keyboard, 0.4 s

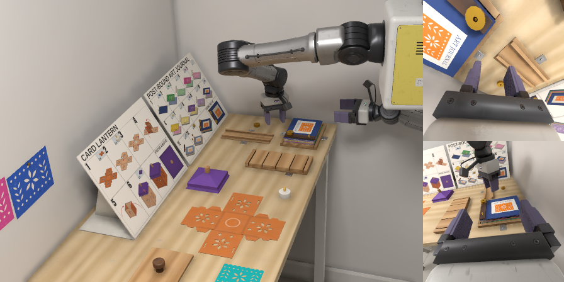R 404 986 2005, -93 6 36, 36 0 93, 94. L 174 1043 2076, 0 100 0, -98 0 -21, 46. Base. Camera 1937, -3 47 88, 100 6 0

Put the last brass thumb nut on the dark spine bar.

L> a20 f1 w26 q16
